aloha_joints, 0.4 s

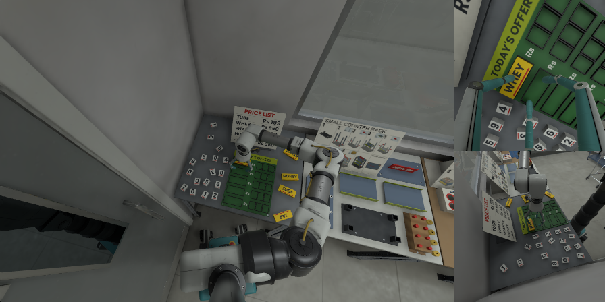R joints 72 43 -95 92 -105 74 74, 497 -153 43, 1 0 -100, -93 36 -1, 69, tips 0 -45 202, 33 20 199, -34 20 199. Torso joints 448. Base. Camera 43 -15 1154, 45 -5 -89, -12 -99 0
[1.263, 0.743, -1.651, 1.610, -1.838, 1.290, 1.288, 0.39, 0.000, -0.045, 0.202, 0.033, 0.020, 0.199, -0.034, 0.020, 0.199, 0.448, 0.000, 0.000, 0.000]

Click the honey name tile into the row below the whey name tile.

[1.289, 0.965, -1.677, 1.726, -1.795, 1.268, 1.112, 0.38, 0.000, -0.040, 0.199, 0.033, 0.020, 0.199, -0.034, 0.020, 0.199, 0.449, 0.000, 0.000, 0.000]
